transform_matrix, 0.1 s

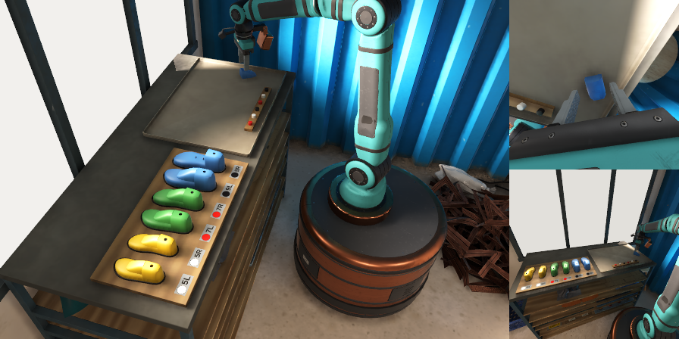R 648 -211 65, 0 0 -100, 64 -77 0, 56. Camera 61 1299 1025, 24 -68 -70, -94 -34 1
matrix: 0.771 0.637 0.000 0.648 0.637 -0.771 0.000 -0.211 0.000 0.000 -1.000 0.065; gripper: 0.056

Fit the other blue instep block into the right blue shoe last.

matrix: 0.771 0.637 0.000 0.648 0.637 -0.771 0.001 -0.211 0.000 -0.001 -1.000 0.045
